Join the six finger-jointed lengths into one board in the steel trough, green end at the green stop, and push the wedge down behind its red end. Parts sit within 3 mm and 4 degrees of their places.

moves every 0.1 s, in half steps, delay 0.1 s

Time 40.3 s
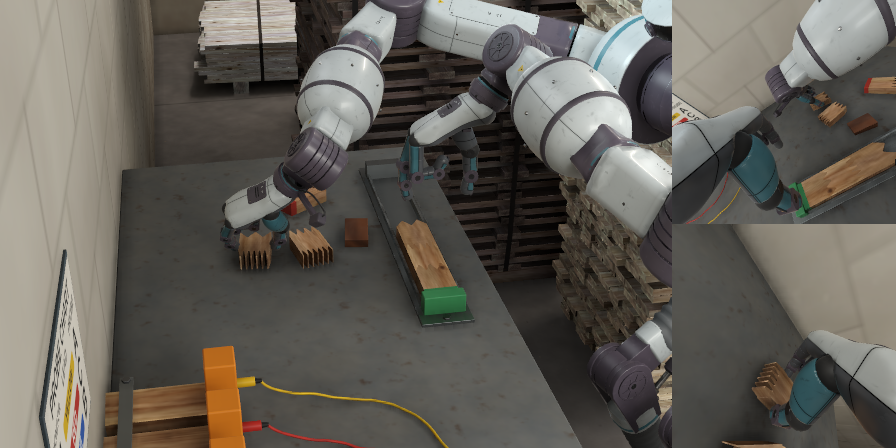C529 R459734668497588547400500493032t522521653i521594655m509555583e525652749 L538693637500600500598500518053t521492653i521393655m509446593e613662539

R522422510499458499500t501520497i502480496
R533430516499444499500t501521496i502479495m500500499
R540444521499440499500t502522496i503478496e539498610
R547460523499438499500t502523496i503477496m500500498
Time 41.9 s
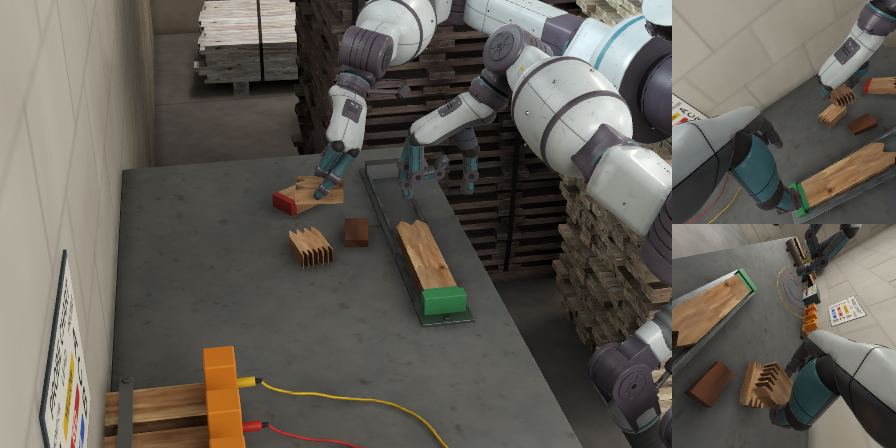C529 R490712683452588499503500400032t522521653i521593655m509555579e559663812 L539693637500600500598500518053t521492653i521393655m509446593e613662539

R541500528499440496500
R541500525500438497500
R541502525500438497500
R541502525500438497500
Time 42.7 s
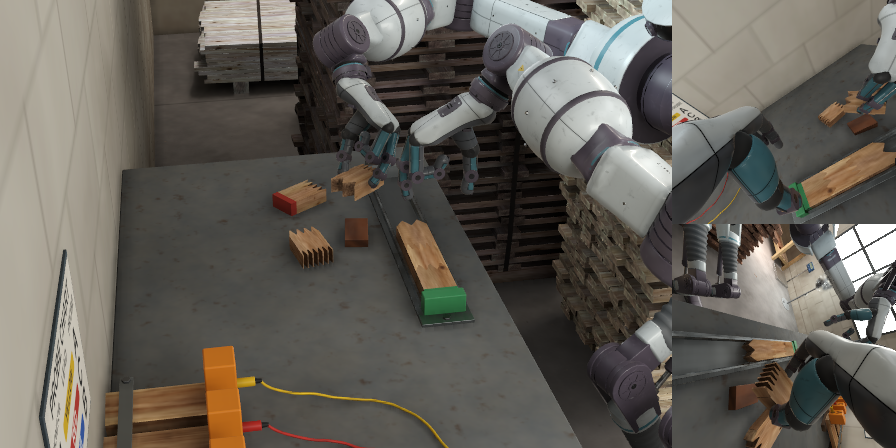C529 R509712692471588461580499440032t522521653i521593655m509555579e564668817 L538693637500600500598500518053t521492653i521393655m509446593e613662539

R545506524503438497500
R547512525503438497500
R548516527501438499500
R549526526501438499500
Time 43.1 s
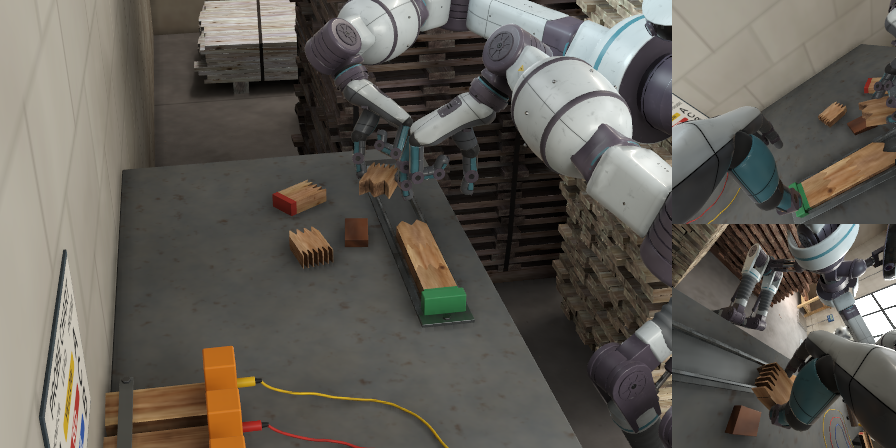C529 R517713696487588454596500473032t522521653i521593655m509555579e561667814 L538693637500600500598500518053t521492653i521393655m509446593e613662539

R548536524501440499500
R534548518503454497500
R521550511503470497500
R510534505
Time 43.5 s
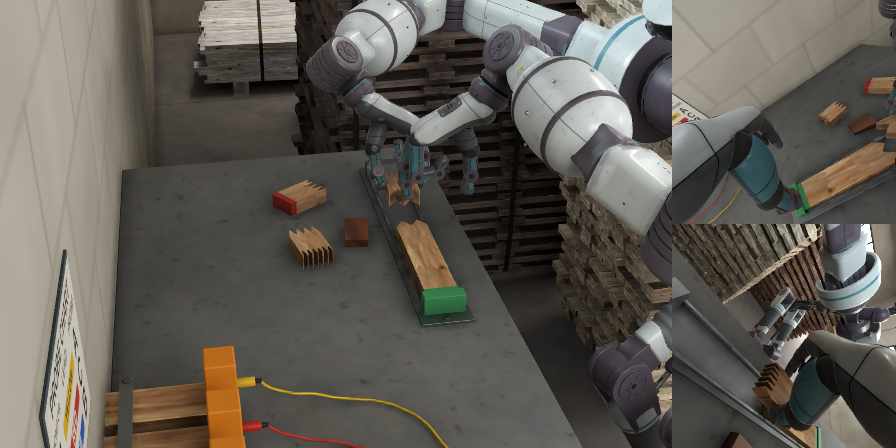C529 R528721701507588453599500514032t522521653i521593655m509555579e558667811 L539693637500600500598500518053t521492653i521393655m509446593e613662539

hold
hold
R500500500
hold
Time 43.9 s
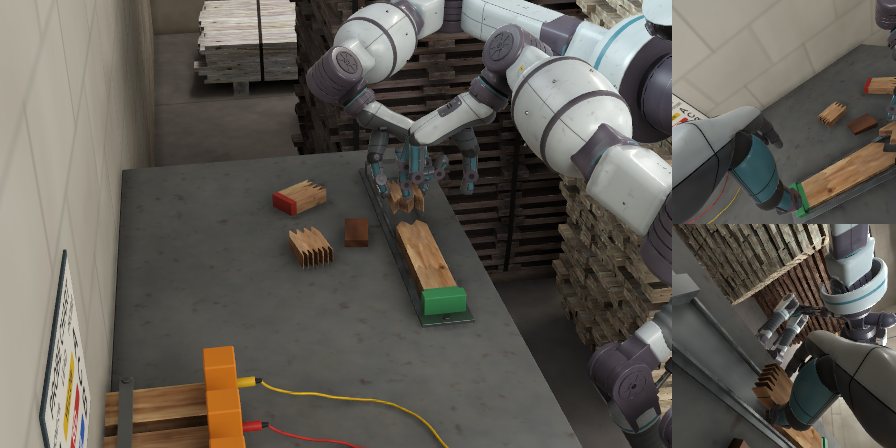C529 R529724701509588453598499518032t522521653i521593655m509555579e557667810 L538693637500600500598500518053t521492653i521393655m509446593e613662539

hold
R500514500500496500500
R500528500499494501500
R500540500
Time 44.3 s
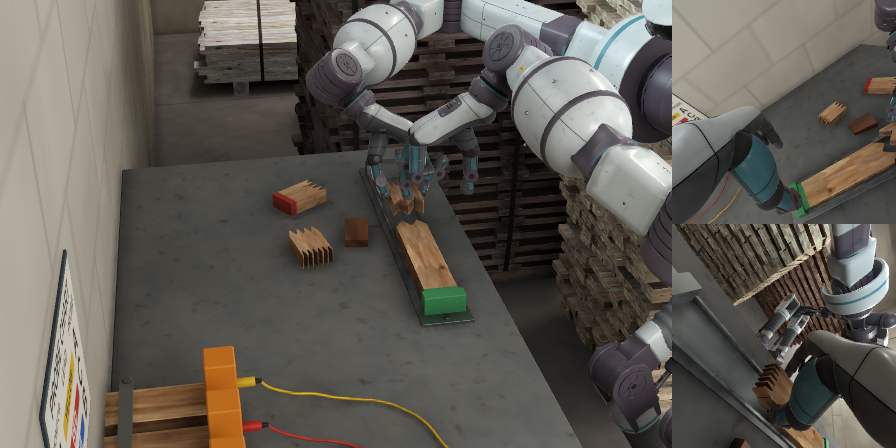C529 R529726701510588454598499519032t522521653i521593655m509555579e556667810 L539693637500600500598500518053t521492653i521393655m509446593e613662539

R500540500
R501534501t500523496i503477495m500500499
R500526500
R500518497e496510498
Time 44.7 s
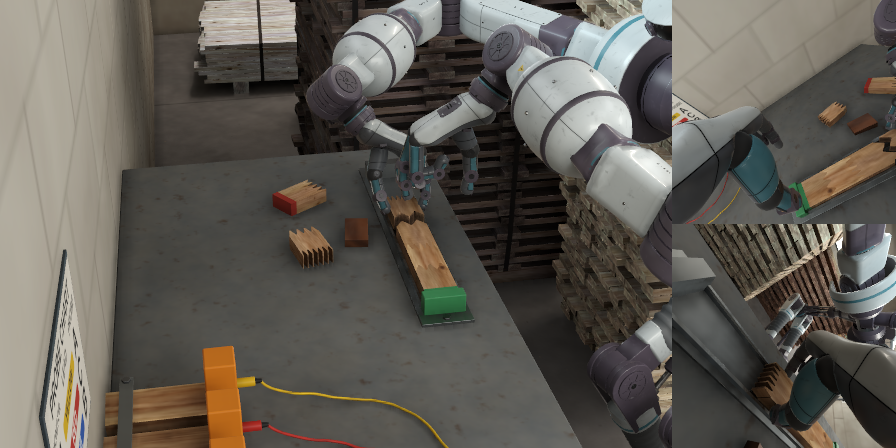C529 R529733701510588453598499520032t522521653i521593655m509555579e555668809 L538693637500600500598500518053t521492653i521393655m509446593e613662539

R500512492
R502506485
R504502478
R504502478t502524495
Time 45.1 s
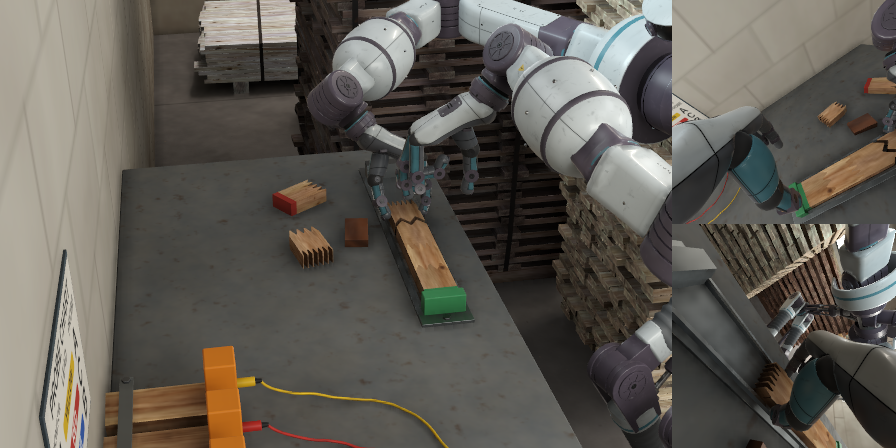C529 R529735700510588453598500520032t521521653i521593655m509555578e555669808 L539692637500600500598500518053t521492653i521393655m509446593e613662539

R502502482
R502502487
R502502490
hold
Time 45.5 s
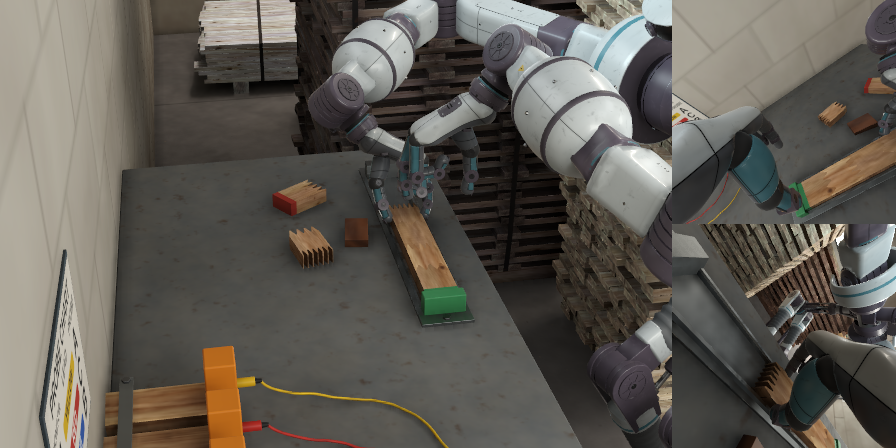C529 R529735697510588453598500520032t522522653i521594655m509555578e553668806 L538693637500600500598500518053t521492653i521393655m509446593e613662539

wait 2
R500504494t500517497i502482497
Rt500506499i501494499
Rt500499500i500501500
hold
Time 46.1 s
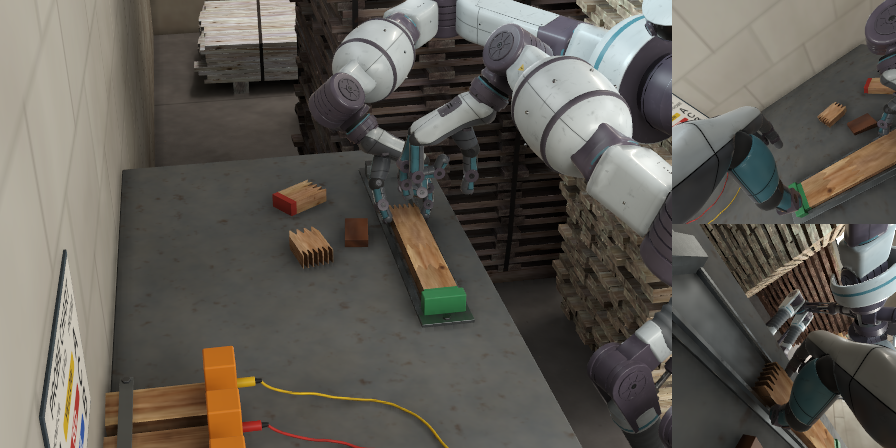C529 R529735696510588453598500520033t522521653i521594655m509555578e552668806 L539692637500600500598500518053t521492653i521393655m509446593e613662539

Rt500499500
R500498497i500501500
R500474500t500497500i500502500
R496448498501500501500t499494500i500506500m500499504
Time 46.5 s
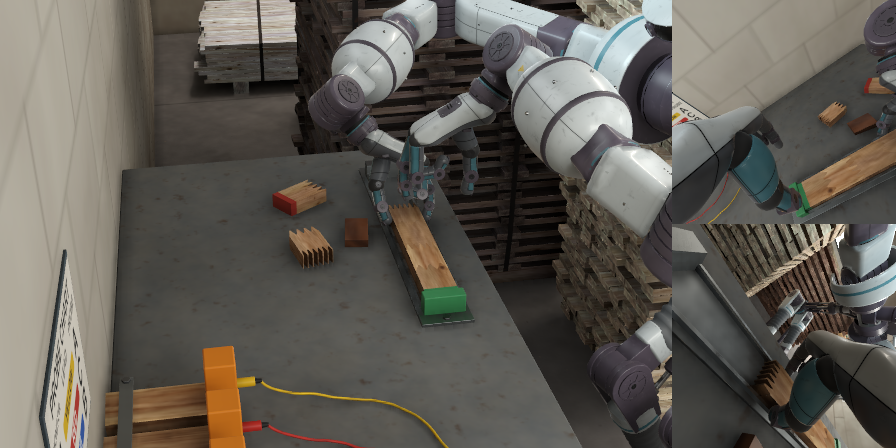C529 R529736695510588453598500520036t522519653i521596655m509555578e552668806 L538693637500600500598500518053t521492653i521393655m509446593e613662539

R488422492507498502500m500500507
R475414484513496502500t499497500i500503500m500500507
R452420470518492502500m500500508
R430434460522492504500t500501500m500500507
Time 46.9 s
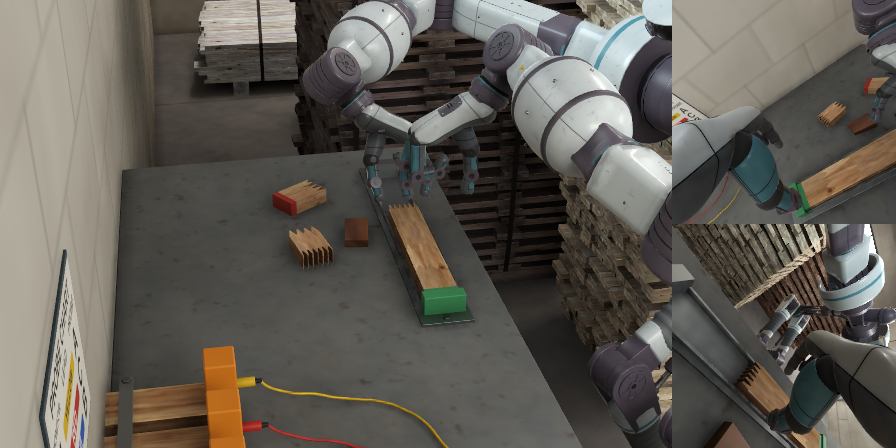C529 R526720694509590458598500522044t521514653i521602655m509555586e550663803 L539692637500600500598500518053t521492653i521393655m509446593e613662539

R415456450527490506500m500500506e434448393
R407472446528490507500m500500503
R404490443528488510500
R403500445529490512500
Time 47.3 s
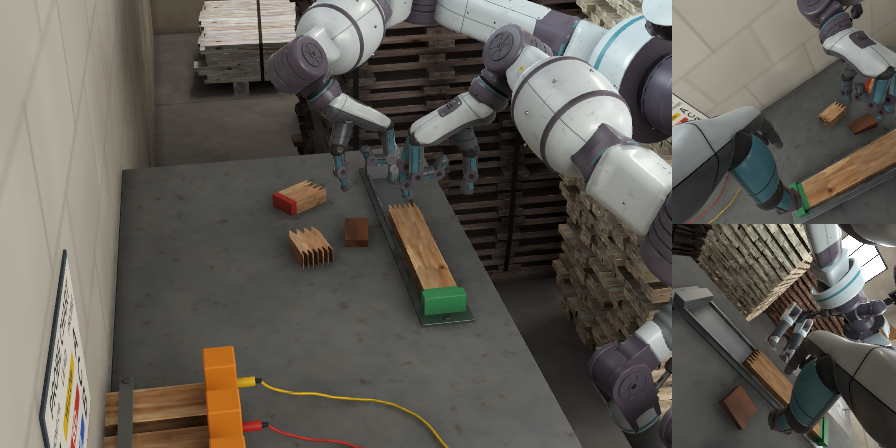C529 R509712685509596475596499528043t521515653i521602655m509555593e538652783 L538693637500600500598500518053t521492653i521393655m509446593e613662539

R405512445528490510500
R408522448526492511500
R420540456521492511500
R438552467518494511500
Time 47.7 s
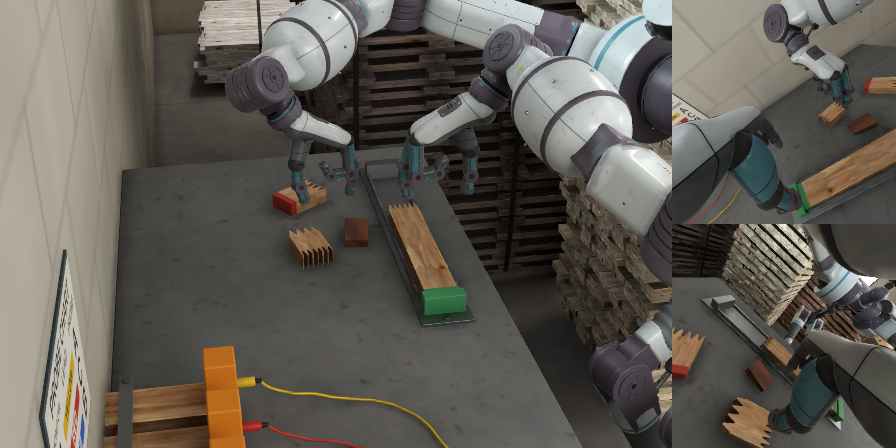C529 R493714676505599491594498534043t521515653i521602655m509555593e528647757 L539693637500600500598500518053t521492653i521393655m509446593e613662539

R461556481512496508500
R481552490
R493534498503498503500
R499514501
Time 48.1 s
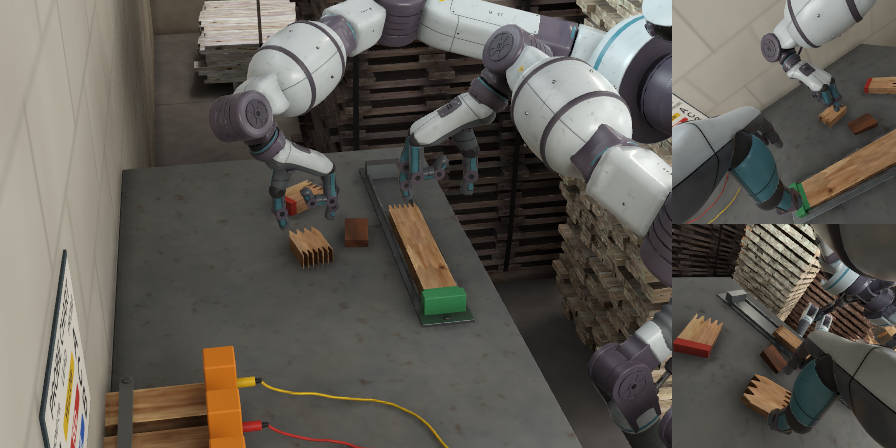C529 R483724672501600500593499537043t521515653i521602655m509555593e524650743 L538693637500600500598500518053t521492653i521393655m509446593e613662539

hold
hold
R503518503499500501500
R505538506
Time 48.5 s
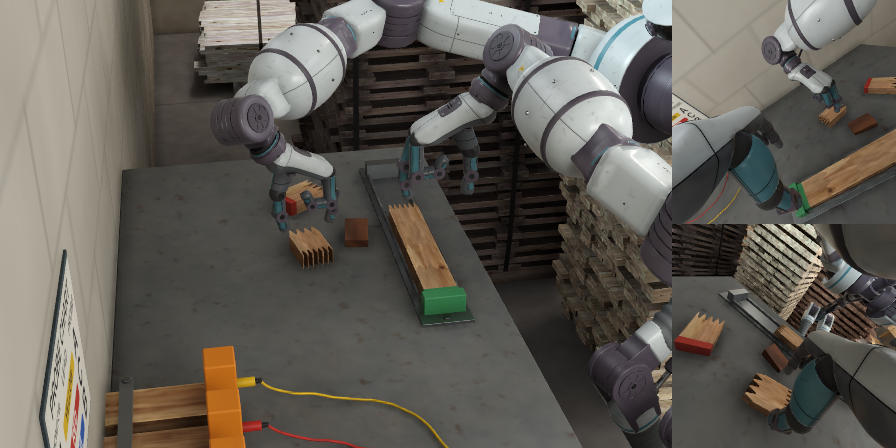C529 R483725672500600500593500538043t521515653i521602655m509555593e524650743 L539693637500600500598500518053t521492653i521393655m509446593e613662539

R507552507
R504548504
R501536501
R500524500
